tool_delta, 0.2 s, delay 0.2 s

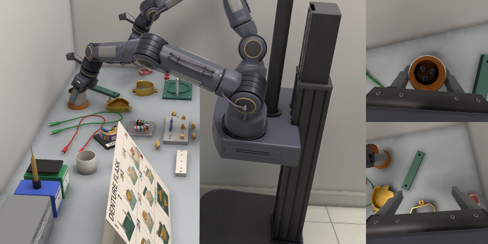R -209 738 1809, -44 90 5, 12 0 99, 109. L -386 839 1639, -43 89 16, 35 0 94, 68. Camera 1640, 2 50 87, 100 -3 0

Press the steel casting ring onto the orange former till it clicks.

R501500500 L498500503500498500511
